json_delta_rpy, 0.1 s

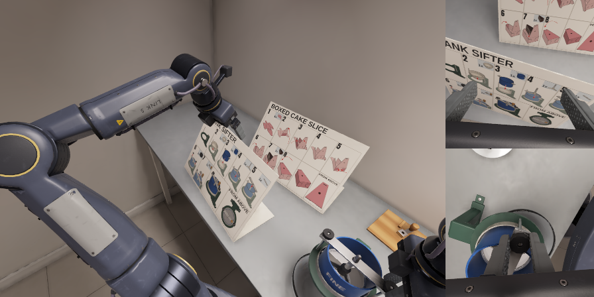R 341 -170 226, 0 0 -100, -99 -16 0, 25. L 460 329 358, 49 -9 -87, -17 -98 0, 110. Base. Head 35 42. Camera 41 49 722, 61 43 -67, 57 -82 0

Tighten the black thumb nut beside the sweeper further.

{"right": {"grip": 0.34}}
